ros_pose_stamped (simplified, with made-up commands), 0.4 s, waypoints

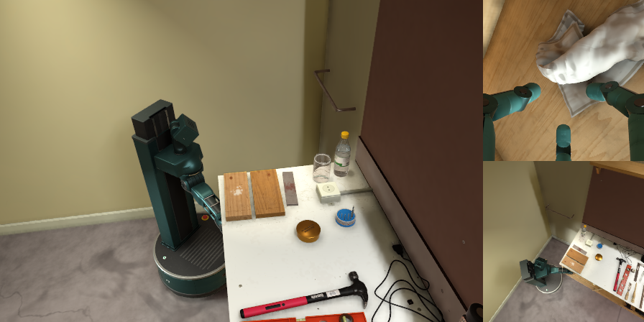R 783 -66 587, 39 38 -84, -60 -59 -55, 60, tips 0 -38 153, 33 19 153, -33 19 153. Camera 1252 -1067 2096, -49 62 -61, 82 57 -7
pose: {position: {x: 0.7831, y: -0.0660, z: 0.5872}, orientation: {x: -0.883, y: 0.371, z: -0.113, w: 0.262}}
gripper: {position: 0.0597}
thumb: {thumb_x: 0.0000, thumb_y: -0.0383, thumb_z: 0.1527}
index: {index_x: 0.0330, index_y: 0.0190, index_z: 0.1529}
middle: {middle_x: -0.0329, middle_y: 0.0190, middle_z: 0.1529}

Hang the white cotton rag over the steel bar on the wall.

pose: {position: {x: 0.7798, y: -0.0418, z: 0.5410}, orientation: {x: -0.881, y: 0.380, z: -0.112, w: 0.257}}
gripper: {position: 0.0600}
thumb: {thumb_x: 0.0000, thumb_y: -0.0379, thumb_z: 0.1527}
index: {index_x: 0.0334, index_y: 0.0189, index_z: 0.1530}
middle: {middle_x: -0.0334, middle_y: 0.0189, middle_z: 0.1530}
